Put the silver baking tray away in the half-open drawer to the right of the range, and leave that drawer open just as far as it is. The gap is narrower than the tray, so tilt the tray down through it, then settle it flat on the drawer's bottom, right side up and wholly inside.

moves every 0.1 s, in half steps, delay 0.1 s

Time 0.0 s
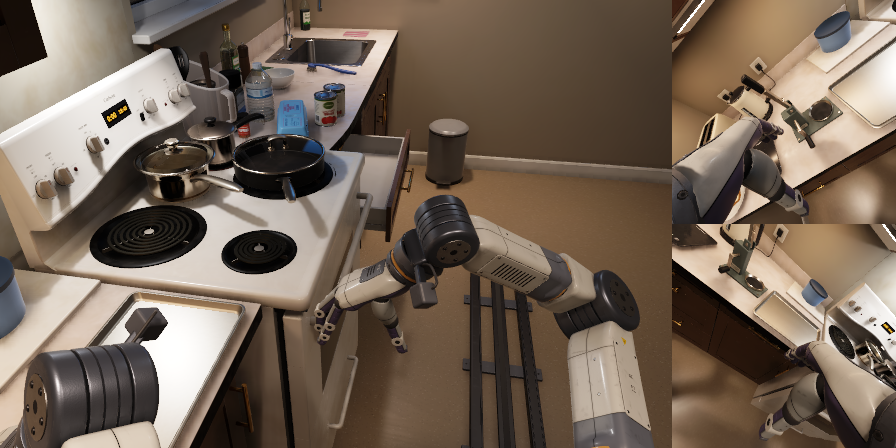C532 R510642397500600500402500521096t515488623i521606624m504606625r487607622l472604602e600640410 L434624325500600500598500479096t515512623i521394624m504394625r487393622l472396602e492614254

hold
B500498499
B500492497
B500483494
B500474490
B500466487
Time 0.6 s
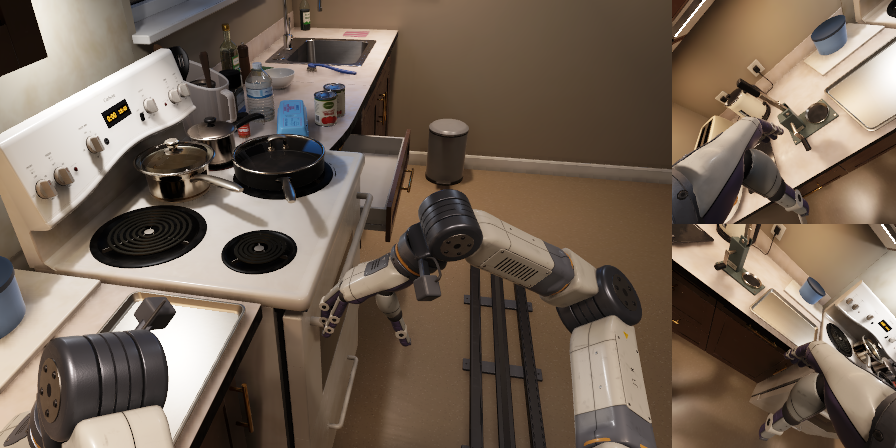C532 R512642402500600500402500522096t515488623i521606624m504606625r487607622l472604602e602640413 L436623331500600500598500478096t515512623i521394624m504394625r487393622l472396602e493614259

B501458485
B502452483
B502446480
B503442478
B504437476
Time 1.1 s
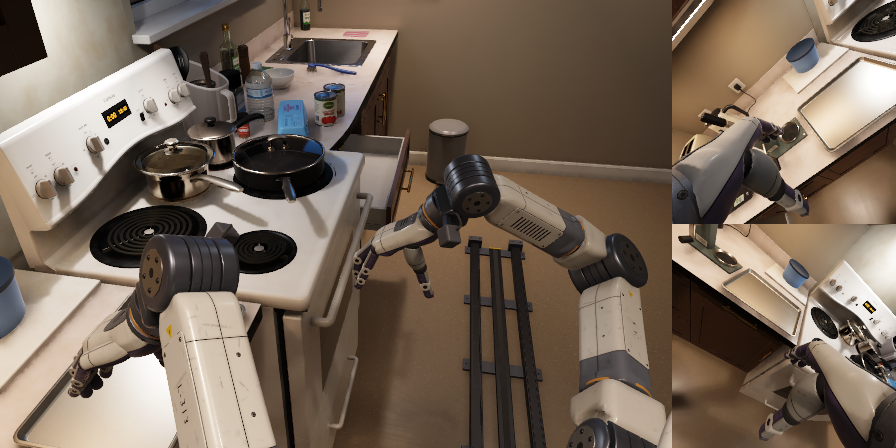C532 R526642432500600500404500528096t515488623i521606624m504606625r487607622l472604602e615640435 L445624366500600500596500472096t515512623i521394624m504394625r487393622l472396602e497614288

B506435476
B508433475
B508431474
B510432474
B511434475
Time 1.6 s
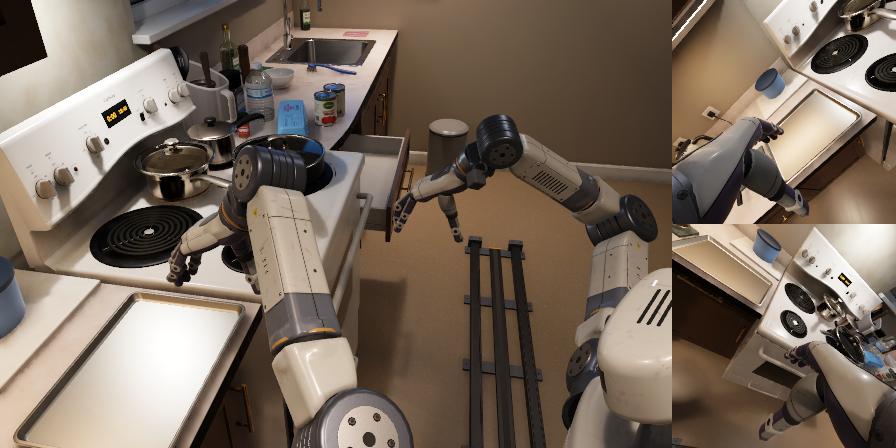C532 R547642475500600500407500538096t515488623i521606624m504606625r487607622l472604602e636640468 L460624417500600500593500462096t515512623i521394624m504394625r487393622l472396602e504614333

B512436476
B513439477
B512443478
B512450481
B512457483
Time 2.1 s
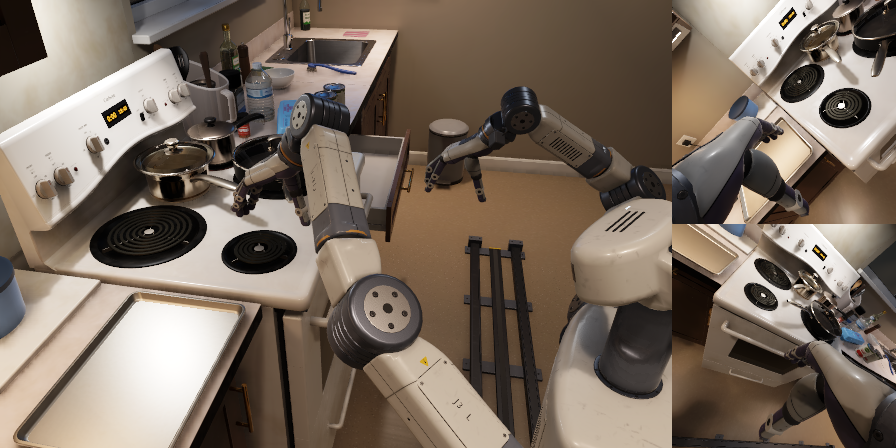C532 R567643513500600500411500546096t515488623i521606624m504606625r487607622l472604602e656640499 L475624463500600500589500454096t515512623i521394624m504394625r487393622l472396602e512614376

B511463485
B509470488
B506477492
B504485495
B503493497
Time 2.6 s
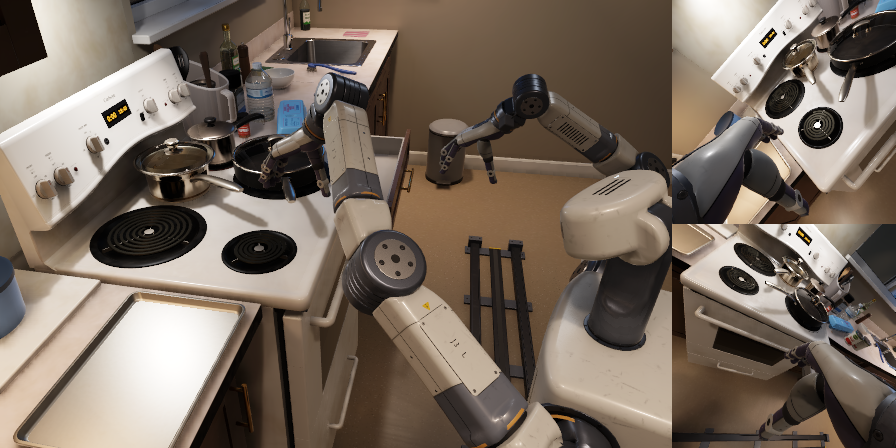C532 R578643533500600500413500550096t515488623i521606624m504606625r487607622l472604602e667640517 L484624487500600500587500450096t515512623i521394624m504394625r487393622l472396602e517614402

hold
hold
hold
hold
hold
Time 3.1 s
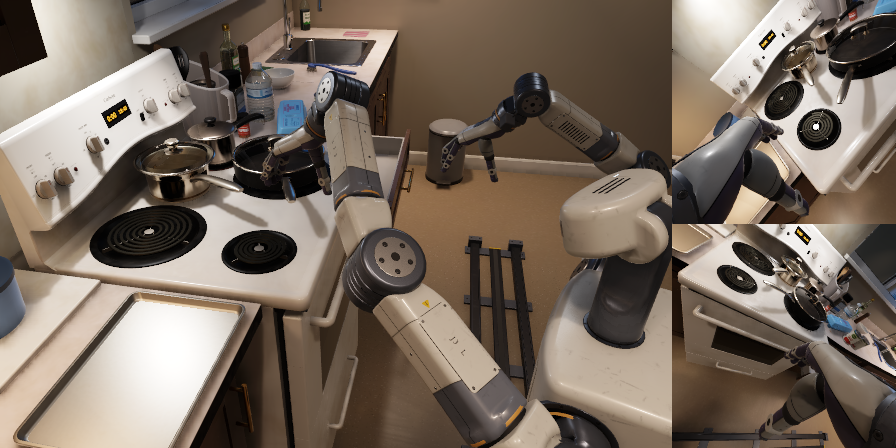C532 R577642532500600500413500550096t515488623i521606624m504606625r487607622l472604602e667640517 L483623487500600500587500450096t515512623i521394624m504394625r487393622l472396602e517614402

hold
hold
hold
hold
hold
L487502488490514503500t500491501i500509501m500509500r500510500l500507504e503494496
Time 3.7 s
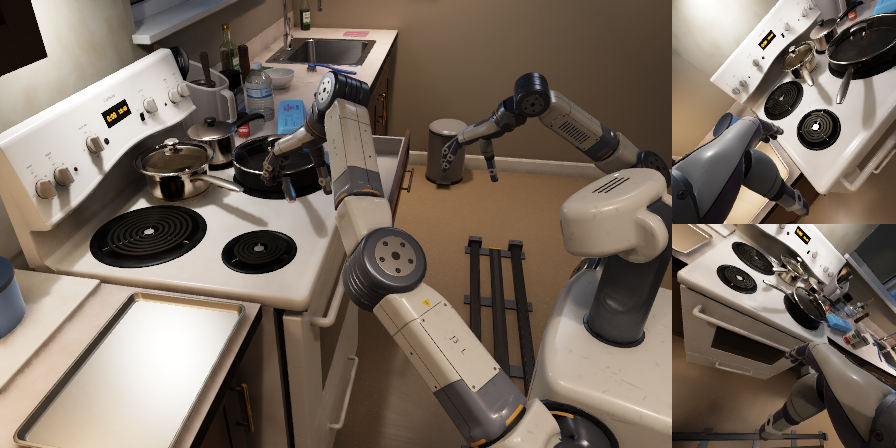C532 R577642533500600500413500550096t515488623i521606624m504606625r487607622l472604602e667640517 L483623487500600500587500450096t515512623i521394624m504394625r487393622l472396602e517614402

L473506476477528505500t500489501i500512501m500512500r500512500l500509505e505494497
L464508465471536506500t500493501i500506501m500512500r500512500l501509504
L461514462467544506500t500495500i500504500m500505500r500505500l501504502
L453520457465550507500t500496500i500502500m500499500
L452526453463556507500t500487501i500507500m500501500
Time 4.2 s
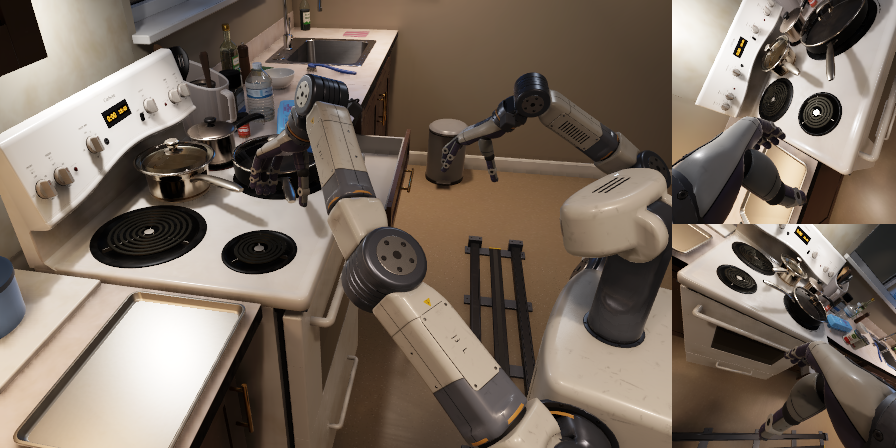C532 R577642533500600500413500550096t515488623i521606624m504606625r487607622l472604602e667640517 L475626478492597478567489427080t515501624i521406626m504407625r488407622l473405607e517614402

L449530445459560504500t500497500i500501500m500502500
L446534440457566504500t500489500i500505500m500506500
L446538440459570504500t500505499i500498500m500501500
L442544438461574503500m500499500
L440548433462576501500e452522453
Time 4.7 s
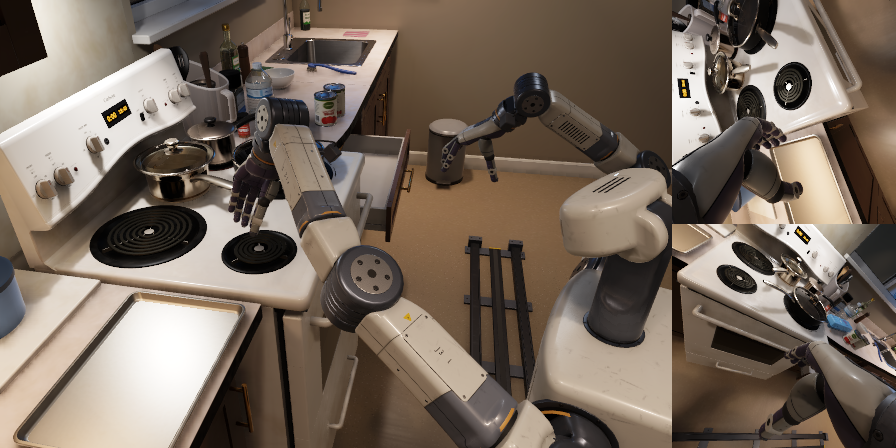C532 R578642533500600500413500550096t515488623i521606624m504606625r487607622l472604602e667640517 L460634462466583456518459410069t515493625i521409626m504409625r488407622l473405607e509618397

L439552431462578499500t500503500
L441554429464578497500
L441556431468578496500
L441554431472576496500
L443554432475576495500
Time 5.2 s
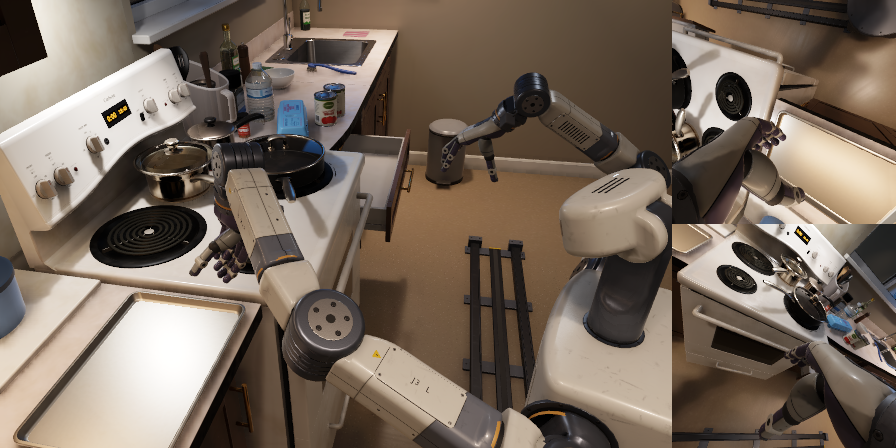C532 R577642533500600500413500550096t515488623i521606624m504606625r487607622l472604602e667640517 L442648444437570467458433438076t515499624i521408626m504408625r488407622l473405607e496626383

L446552436477572493500e471526450
L448550440479566493500e478522457
L453548447483560494500
L456544450487556492500
L462538456489550492500
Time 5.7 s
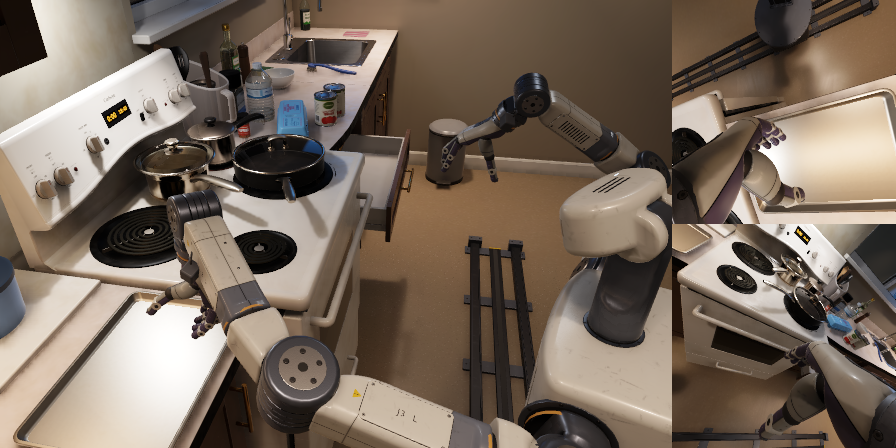C532 R577642533500600500413500550096t515488623i521606624m504606625r487607622l472604602e667640517 L428662429429571497430429488076t515499624i521408626m504408625r488407622l473405607e488634370

L467532463491542493500
L475524474493532495500
L484516484496522497500
L491508491498512500500
L497504495
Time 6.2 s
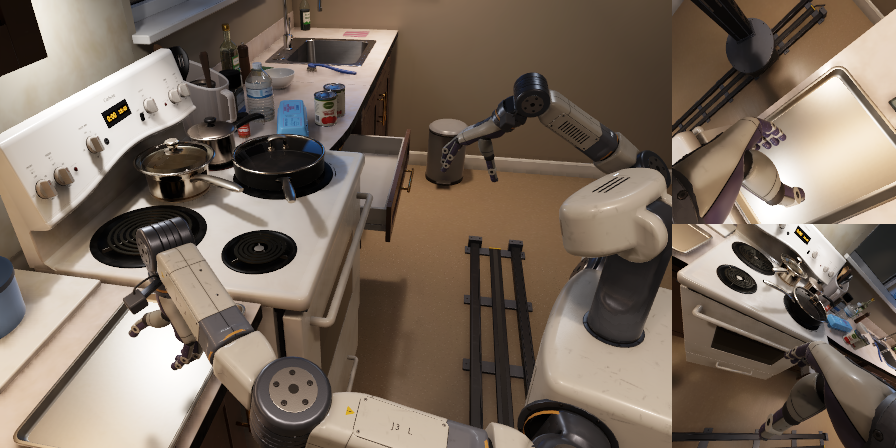C532 R577642533500600500413500550096t515488623i521606624m504606625r487607622l472604602e667640517 L421669422434574514427433515076t515499624i521408626m504408625r488407622l473405607e486639365

L498502498
hold
hold
L502526500499500494500
L506550499497502490500
L508552497497502490500
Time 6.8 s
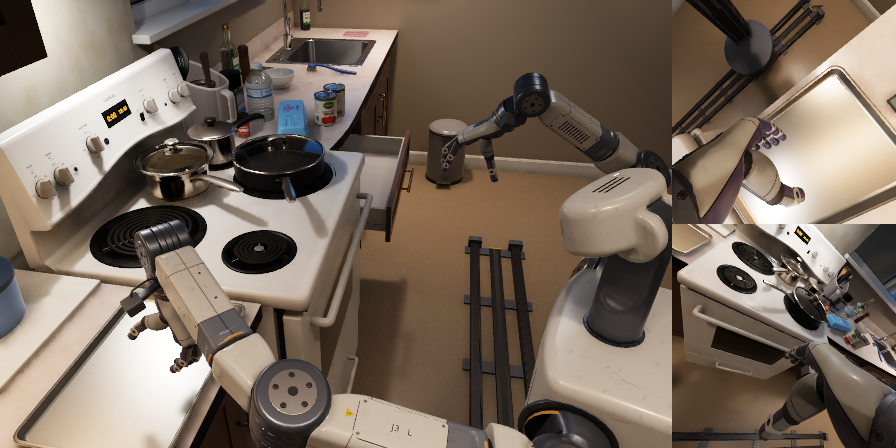C532 R578642533500600500413500550096t515488623i521606624m504606625r487607622l472604602e667640517 L421672421436575514426434516076t515499624i521408626m504408625r488407622l473405607e485640365

L512536498499502494500
L519518496e495504479
L523504495
L527502492i500498499
L534502490500500498500
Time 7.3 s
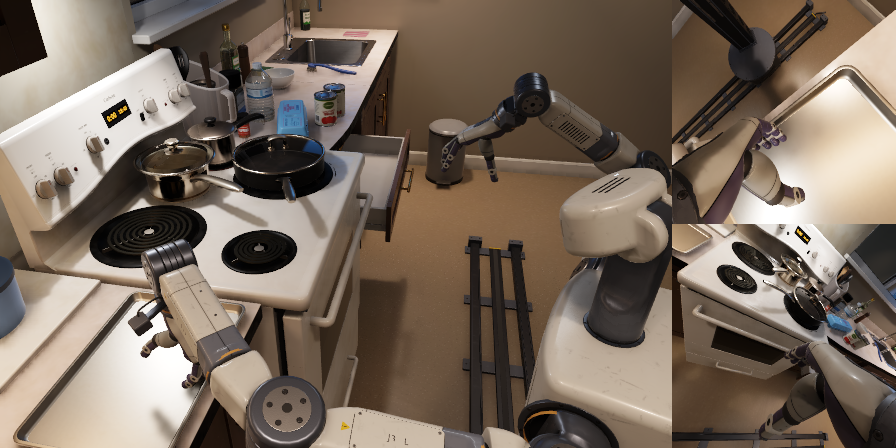C532 R578642533500600500413500550096t515488623i521606624m504606625r487607622l472604602e667640517 L425680421439578514424438518074t515499624i521409626m504410625r488407622l473405607e484644361

L542502490i500498499m500497500
L548502490m500496500
L554502489
L556502487m500495499
L560502486
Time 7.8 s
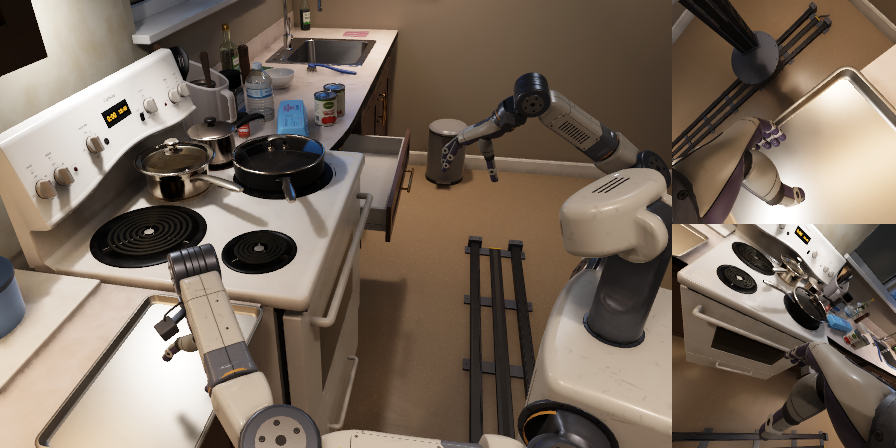C532 R577642533500600500413500550096t515488623i521606624m504606625r487607622l472604602e667640517 L437680418440579514423438517075t515499624i521408625m504410626r488407622l473405607e483645351

L558502486m500495499
L540502491i500499501m500494500e501496478
L517502496
hold
hold
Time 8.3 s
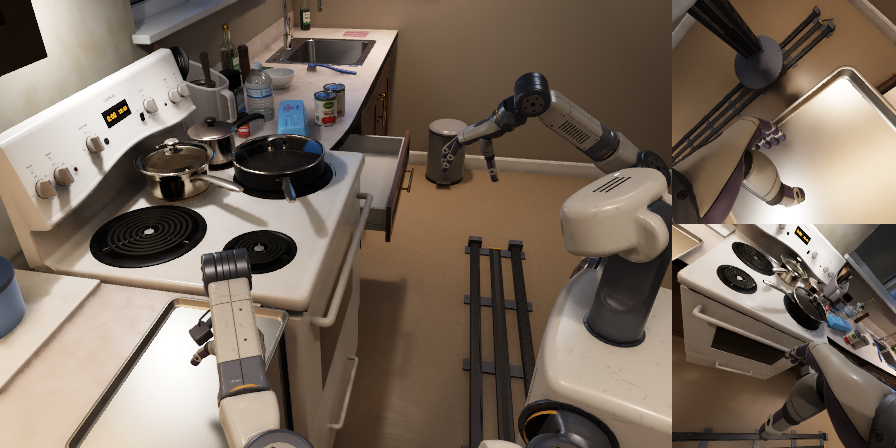C532 R578642532500600500413500550096t515488623i521606624m504606625r487607622l472604602e667640517 L448680415440579514423438517076t515499624i521408626m504408625r488407622l473405607e483645343

hold
L515482494501498508500t500494500i500503500m500504500r500506500l500505502
L534464486502498516500t500488500i500509500m500511500r500512500l500511502
L559468480505498521500t500488500m500512500r500512500l500511502
L573490480505500521500t500489500i500509500m500512500r500512500l500512500
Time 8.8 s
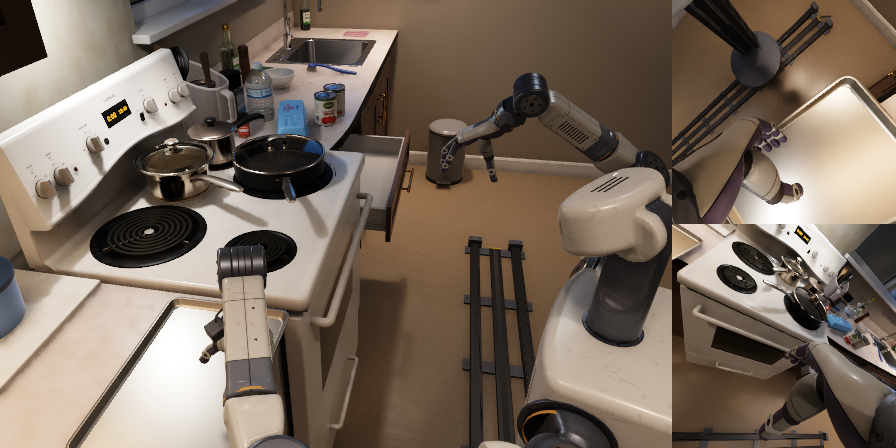C532 R577642533500600500413500550096t515488623i521606624m504606625r487607622l472604602e667640517 L453675414434574514428432516061t515491624i521414626m504415626r488415622l473414610e483644340

L569518483505500523500t500490500i500510500m500512500r500511500l500510500
L556542489507500525500t500492500i500511500m500505500r500505500l500503500
L537558493506500527500t500498500i500507500m500505500r500504500l500503500
L519560496506500531500t500497500i500504500
L498554502508500533500t500496499i500504499m500503499e501516490
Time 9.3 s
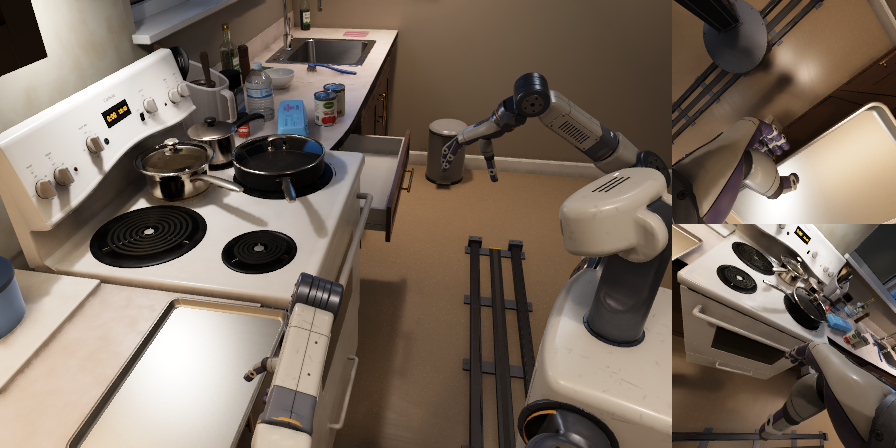C532 R577642533500600500413500550096t515488623i521606624m504606625r487607622l472604602e667640517 L468683410418554518447416511037t515480625i521427626m504427626r488427622l473424610e485647330

L481546504508500533500t500498500i500501500m500501500e501516492
L471530506508500533500
L467516508508502533500i500499500
L465508507508502533500
L463508507508500533500
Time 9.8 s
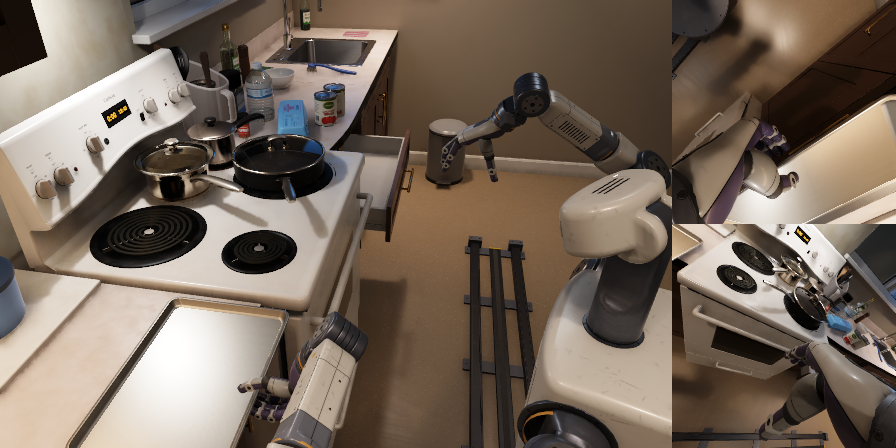C532 R577642533500600500413500550096t515488623i521606624m504606625r487607622l472604602e667640517 L461690412405524520476403505034t515478624i521429626m504429626r488428622l473426609e484652329

L460508509508500533500
L460506509506500531500
L475504507504500519500
hold
hold
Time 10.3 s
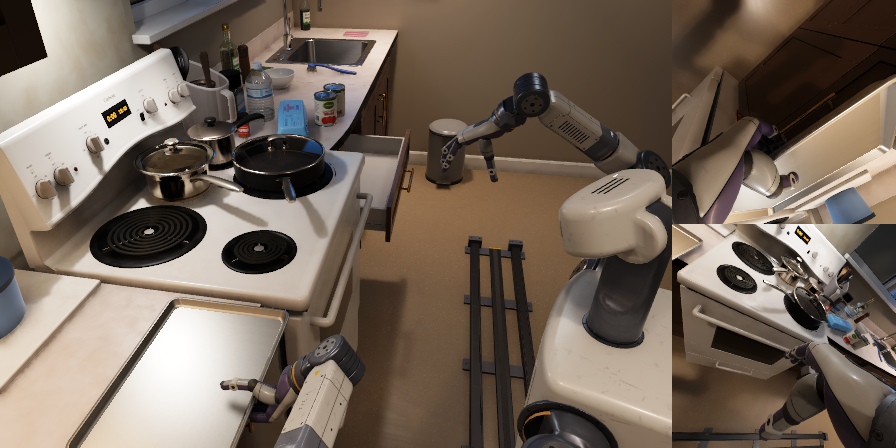C532 R577642533500600500413500550096t515488623i521606624m504606625r487607622l472604602e667640517 L452691414402500521500400500034t515478624i521429625m504429626r488428622l473426609e484656329

hold
Lt500495500i500505500m500506500r500505500l500504500
hold
Lt500495500i500506500m500506500r500505500l500504500
Lt500495500i500506500m500506500r500505500l500505500
Lt500496500i500506500m500506500r500505500l500505500
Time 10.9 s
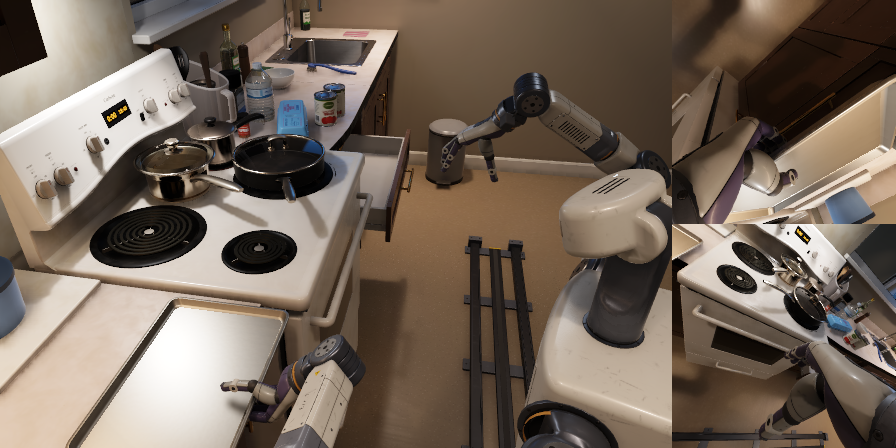C532 R577642533500600500413500550096t515488623i521606624m504606625r487607622l472604602e667640517 L452691414402500521500400500024t515473625i521434626m504435626r488433622l473430609e484656329

Lt500496500i500506500m500506500r500505500l500505500
Lt500495500i500506500m500506500r500505500l500506500
Lt500495500i500506500m500506500r500505500l500506500
Lt500495500i500506500m500506500r500505500l500506500
Lt500495500i500506500m500505500r500506500l500506500
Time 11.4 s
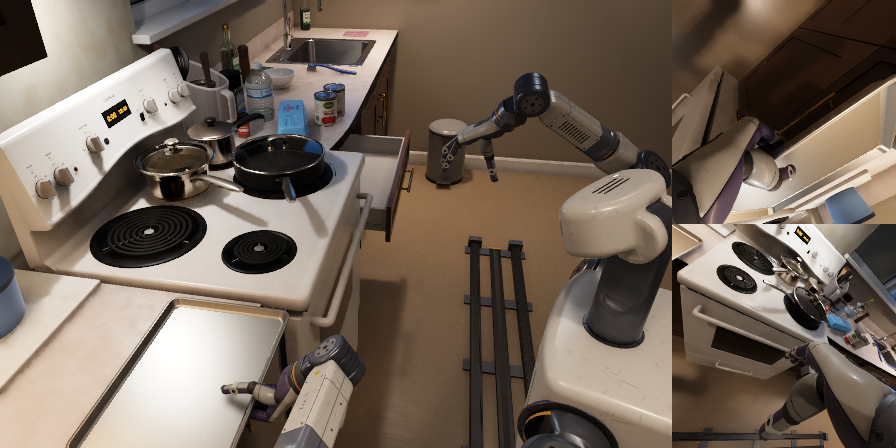C532 R577642533500600500413500550096t515488623i521606624m504606625r487607622l472604602e667640517 L452691414402500521500400500007t515466625i521443626m504444626r488441622l472438610e484656329

L500498500t499495500r500506500l500506500
L500490500495500505500t500494498i500504498m500503498r500509500l500509500
L500480500491500509500t502482493i499510495m500506496
L502466500490502511500t503473487i498517492m501510494r501506497
L506454499491500509500t504471485i498519491m501511494r502508496l502503499
